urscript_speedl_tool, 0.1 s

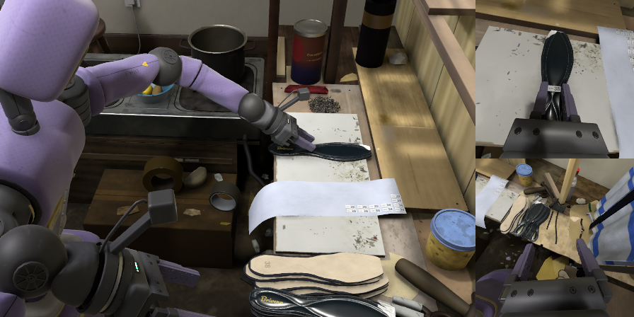R -48 451 277, 79 60 15, 36 -26 -90, 68. L 170 743 890, 82 57 -4, -4 -1 -100, 22. Camera 779, -1 67 75, 100 1 0

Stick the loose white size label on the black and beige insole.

speedl(in_tool([0.000, -0.002, -0.004, 0.00, 0.00, 0.00]), a=5) # right
rq_move(0) # right
speedl(in_tool([-0.005, -0.004, 0.019, 0.00, 0.00, 0.00]), a=5) # left
rq_move(179) # left
